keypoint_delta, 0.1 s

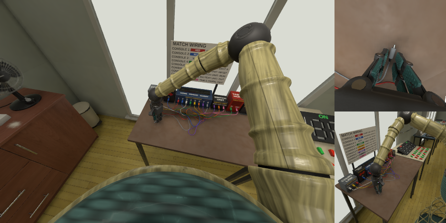R -73 670 537, 1 100 -1, -72 1 69, 22. Base. Camera 697, 0 74 67, 100 0 0

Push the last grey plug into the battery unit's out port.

R500509500500500501500500501 B500500500
